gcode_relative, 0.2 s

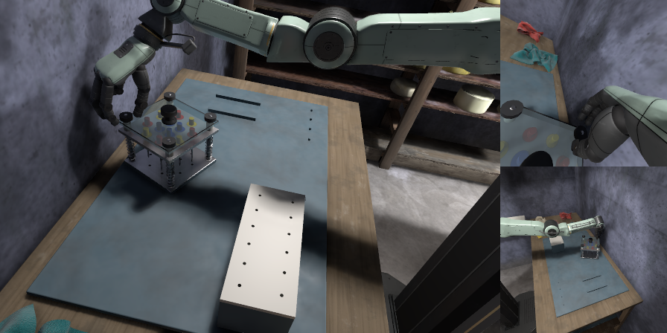R 892 61 1049, 4 5 -100, 65 76 7, 40, tips 19 27 149, 30 85 150, 9 86 150, -13 49 79. Base. Camera 547 664 1493, 5 -75 -66, -98 -17 12

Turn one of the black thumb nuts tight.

G91 G1 X0.0 Y-0.6 Z0.7 A-0.1 B-0.1 C0.3 S39.7
